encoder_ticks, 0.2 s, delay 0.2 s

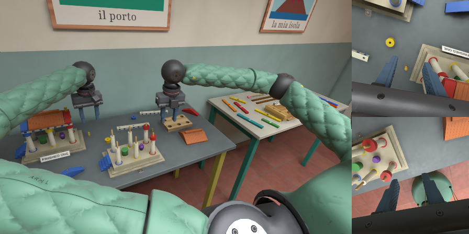R joints 96 5 -83 99 -84 96 -96, 619 250 203, 0 0 -100, 18 -98 0, 42. L joints 119 74 -116 101 97 -90 45, 712 577 159, 0 0 -100, -33 94 0, 46. Torso joints 470. Camera -58 411 651, 82 -23 -53, -21 -97 9
3140,2106,1104,3170,1096,3141,956,42,3403,2889,725,3200,3157,1022,2559,46,470

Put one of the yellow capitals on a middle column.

3138,2209,1114,3225,1104,3156,911,42,3335,2835,696,3203,3140,1127,2678,46,469
